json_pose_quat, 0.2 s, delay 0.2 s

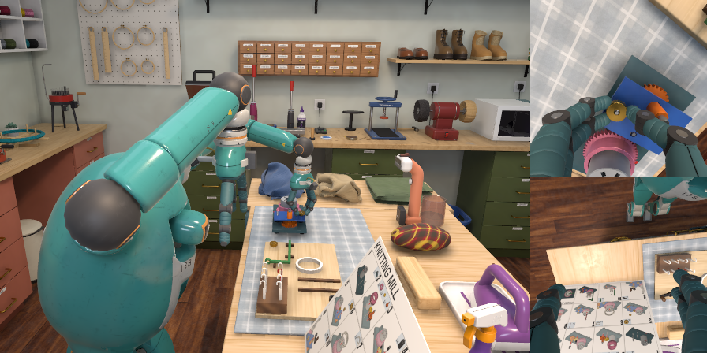R 307 -257 1218, 0 0 -100, 0 100 0, 126, tips 0 -75 146, 12 74 147, -12 74 147. L 436 442 956, 0 0 -100, -85 -53 0, 16, tips 0 17 145, 12 -17 146, -12 -17 146. Base. Camera 435 -990 1540, -9 95 -30, 100 9 1
{"right": {"position": [0.307, -0.257, 1.218], "rotation": [0.002, 0.001, 1.000, 0.002], "gripper": 0.126, "thumb": [0.000, -0.075, 0.146], "index": [0.012, 0.074, 0.147], "middle": [-0.012, 0.074, 0.147]}, "left": {"position": [0.436, 0.442, 0.956], "rotation": [0.001, 0.875, -0.484, 0.002], "gripper": 0.016, "thumb": [0.000, 0.017, 0.145], "index": [0.012, -0.017, 0.146], "middle": [-0.012, -0.017, 0.146]}, "base": [0.000, 0.000, 0.000]}

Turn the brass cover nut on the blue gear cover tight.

{"left": {"position": [0.436, 0.442, 0.958], "rotation": [0.000, 0.803, -0.596, 0.005], "gripper": 0.018, "thumb": [0.000, 0.019, 0.145], "index": [0.012, -0.019, 0.147], "middle": [-0.012, -0.018, 0.146]}}
